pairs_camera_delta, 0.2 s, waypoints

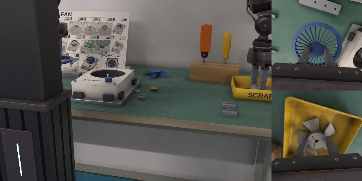R 436 -24 1055, -1 95 30, 10 30 -95, 48. L -314 -134 1127, 0 95 31, 100 2 -7, 37. Base. Camera 337, 0 -95 -31

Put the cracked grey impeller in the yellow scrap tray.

R: position x=+0 y=+4 z=+0 rotation rx=-0.1 ry=+0.1 rz=-0.3 grip=+14 | L: position x=+0 y=+0 z=-1 rotation rx=+0.0 ry=+0.0 rz=-0.1 grip=-10 | base forward=+0 left=+0 turn_left=+0.0
